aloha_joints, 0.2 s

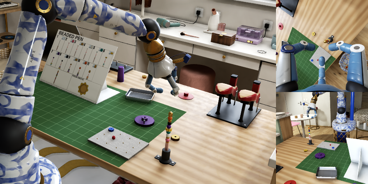R joints -9 24 -57 97 32 45 136, 512 -317 303, 37 -27 -89, -88 19 -42, 40, tips 0 -28 133, 24 14 133, -24 14 132. Torso joints 541. Camera -620 -546 815, 87 26 -42, 32 -95 7
[-0.152, 0.413, -0.987, 1.691, 0.550, 0.789, 2.376, 0.28, 0.000, -0.028, 0.133, 0.024, 0.014, 0.133, -0.024, 0.014, 0.132, 0.541]

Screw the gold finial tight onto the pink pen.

[-0.290, 0.272, -1.049, 1.850, 0.499, 0.562, 2.384, 0.28, 0.000, -0.027, 0.133, 0.024, 0.013, 0.132, -0.024, 0.014, 0.132, 0.541]
